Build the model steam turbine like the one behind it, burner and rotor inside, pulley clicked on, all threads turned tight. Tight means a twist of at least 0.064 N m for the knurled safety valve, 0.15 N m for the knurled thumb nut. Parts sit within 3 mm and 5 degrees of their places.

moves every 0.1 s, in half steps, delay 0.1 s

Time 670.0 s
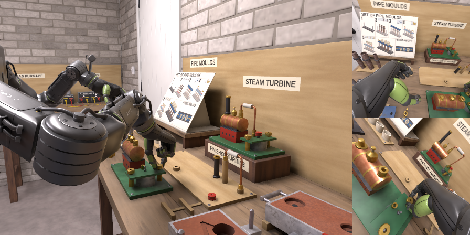C511 R485572436500600501568499573002t516537622i515564624m506544570r490541562l479540556e460530341 L444537501545577454429500430062t515492624i521415625m504414626r487414622l472412609e346542535

Rm500500497r500500497l500500498
R502494502
R502494500m500500497r500501497l500501498
R500494500
hold
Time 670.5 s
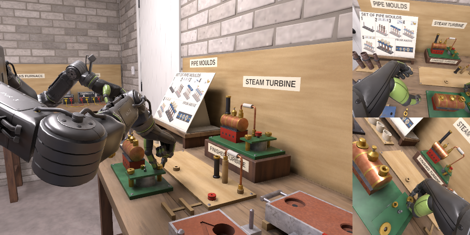C511 R485572435500600501568499573002t516538622i515566624m506544566r491541558l479540553e460530340 L444538501545577454429500430062t515492624i521415625m504414626r487414622l472412609e346542535

Rt509547464m500501498r499501499l500501499
R500494500
hold
hold
hold
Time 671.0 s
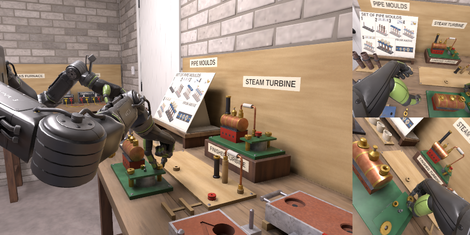C511 R484572435501600501568499573001t516540622i515568624m506545563r490542557l478542551e460531340 L444538501545577454429500430062t515492624i521415625m504414626r487414622l472412609e346542535

R500494500
hold
hold
R500494500
hold
hold
R500494500
hold
hold
R500494500
R500494498
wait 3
R500494500500502500500
R500494500500506500500
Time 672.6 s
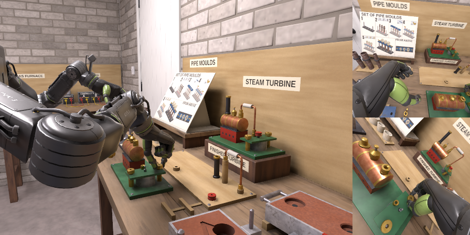C511 R484572434501600501568499573000t516543621i514571624m506545563r490542557l478542551e459531339 L444538501545577454429500430062t515492624i521415625m504414626r487414622l472412609e346542535

R502494500500508500500
R502494500500508500500t508542466r500501499
R502494500500508498500
R502494498500510500500
R502494498500510500500
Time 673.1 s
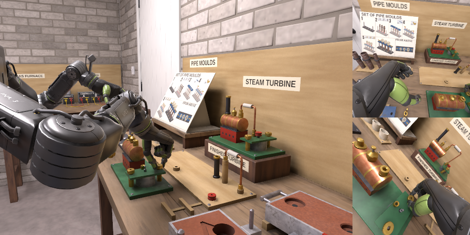C511 R484572435501600502573498569000t515543621i514571624m506545563r490543556l478542551e459531340 L444538501545577454429500430062t515492624i521415625m504414626r487414622l472412609e346542535

R502494498500510500500
R502492498500510500500
R504492498500508500500
R504494498500508500500
R504494498498510498500
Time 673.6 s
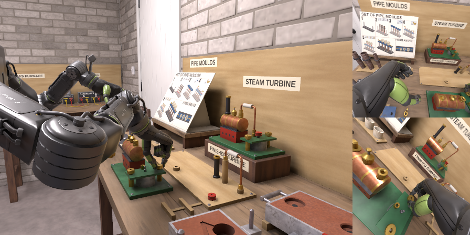C511 R484572435501600502577498563000t513543621i515571624m506545563r490543556l478542551e459532341 L444538501545577454429500430062t515492624i521415625m504414626r487414622l472412609e346542535

R504492496498510498500
R504492496500510500500t512542466
R504494496500510500500
R504492496500510500500
R504492496500510500500
